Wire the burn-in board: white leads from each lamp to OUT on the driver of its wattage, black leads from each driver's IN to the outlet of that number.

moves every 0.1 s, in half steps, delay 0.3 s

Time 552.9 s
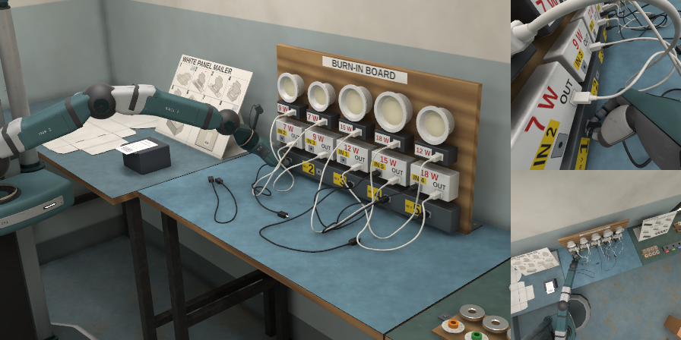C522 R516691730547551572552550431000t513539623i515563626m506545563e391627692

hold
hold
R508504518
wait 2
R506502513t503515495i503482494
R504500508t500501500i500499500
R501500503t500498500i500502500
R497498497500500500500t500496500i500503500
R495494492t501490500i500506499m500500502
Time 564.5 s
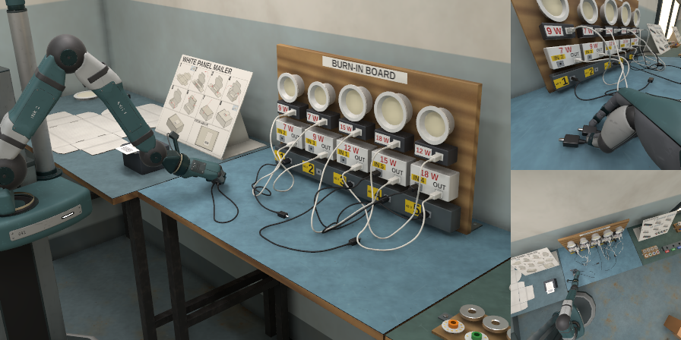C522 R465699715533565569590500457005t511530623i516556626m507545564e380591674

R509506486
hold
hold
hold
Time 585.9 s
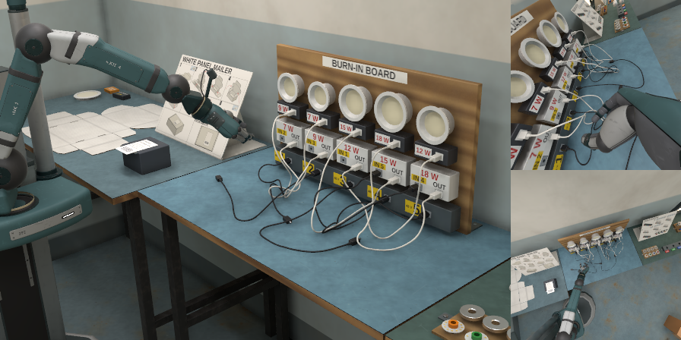C522 R487653692554548569549550428015t516526625i515568626m507543574e363580663

B451500502
B463500502
B479500501
hold
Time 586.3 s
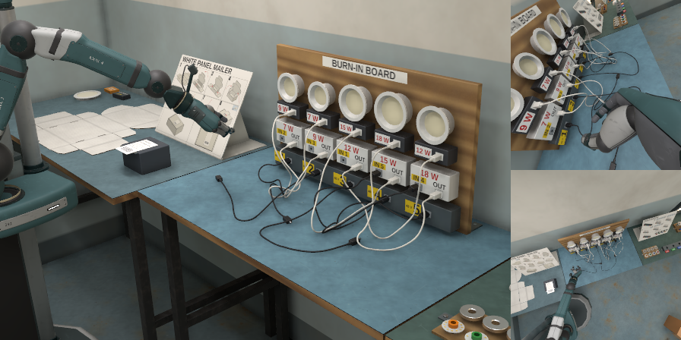C522 R474653706553548570549550428015t516526625i515568626m507543574e350580676

hold
hold
hold
R500518506477478500500 B500500500
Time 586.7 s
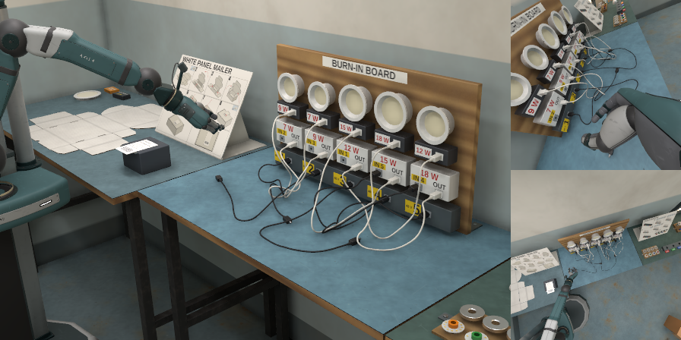C522 R467653714553548570549550428015t516526625i515568626m507543574e343580684

R500536513451454499500
R499546519441440497500
R499544521441440497500
R499546521443438498500
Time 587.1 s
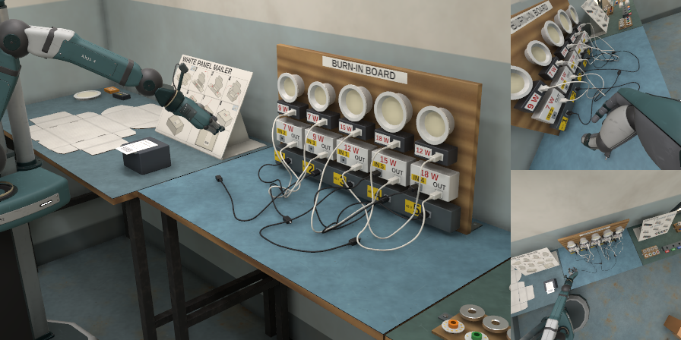C522 R467655714546555569556542429015t515526625i515568626m507543574e344581684

R499546521445438499500
R498546523446436497500
R497546525448434498500
R495546524448434498500
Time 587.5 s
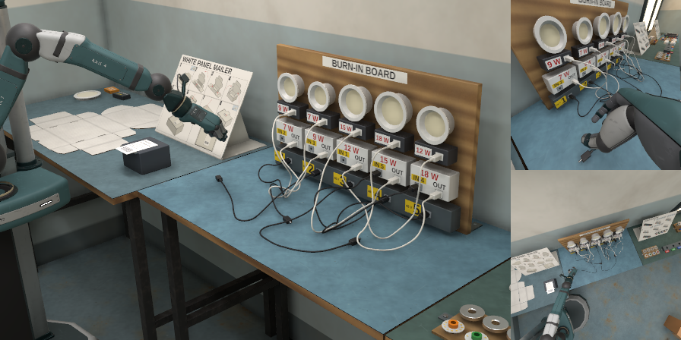C522 R466666718520581555585514449015t516526625i515568626m507543574e350584685

R495546524450434496500
R495546526450432496500
R494546523455436496500
R496528516471458498500
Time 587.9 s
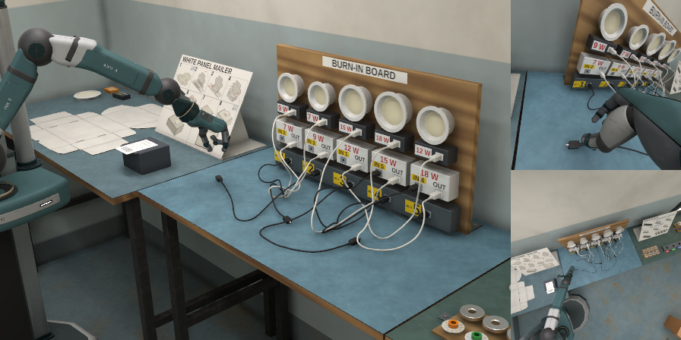C522 R464676721502597526599500490015t516526625i515568626m507543574e356588688

R497510508
hold
hold
hold
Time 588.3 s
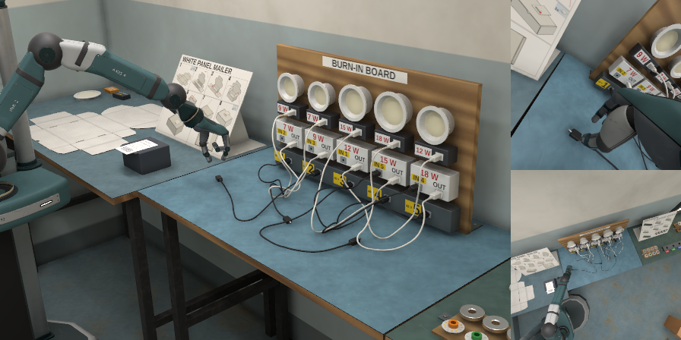C522 R464684724500600500597500525015t516526625i515568626m507543574e361591692

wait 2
R503526499
R503552499
R503562499
R502552501
R500542500
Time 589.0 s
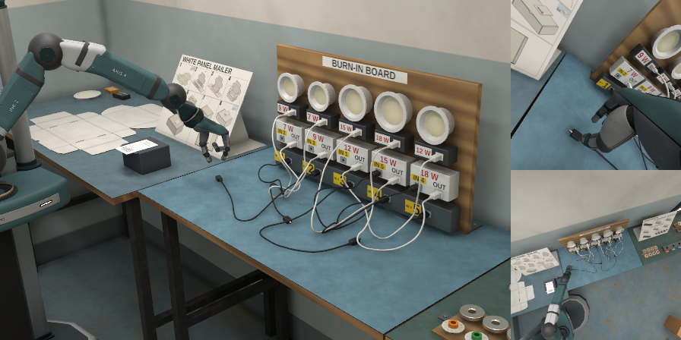C522 R464685724500600500596500526015t516526625i515568626m507543574e361592692

R500536500
R500520500
hold
hold
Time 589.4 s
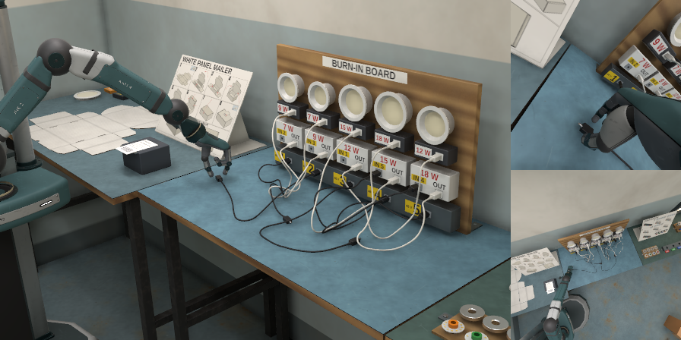C522 R464697724500600500596500526015t516526625i515568626m507543574e366596693

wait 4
Rt500506500i501494500
hold
Rt500506500i501494500
Rt499505500i500494500
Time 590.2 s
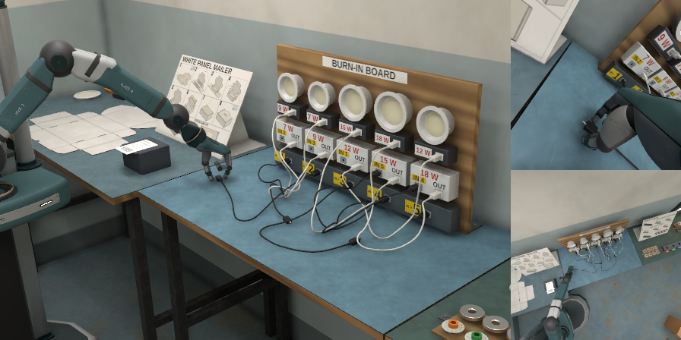C522 R464699724500600500597500526014t516526625i515567626m507543574e367597693

Rt499505500i500494500
Rt499501500
Rt501504498i501494498m500500499
Rt501508497i501492497m500500497
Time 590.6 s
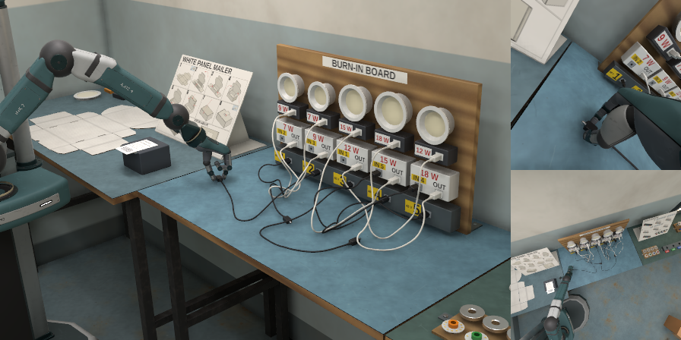C522 R464699724500600500597500526005t515532625i516562626m507543574e367597693

R499502497506510500500
R500502496518526503500t501509498i501492498m500500497
R500502494529540502500m500500497
R501502492533544502500m500500497
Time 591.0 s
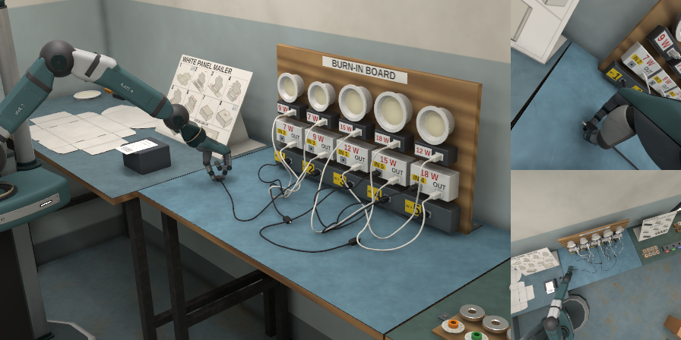C522 R464699724500600500596500526004t515533624i516560626m507544573e367597693

R498502493534544500500
R496504492535542498500m500500497
R496504492536540494500
R496506492537540492500
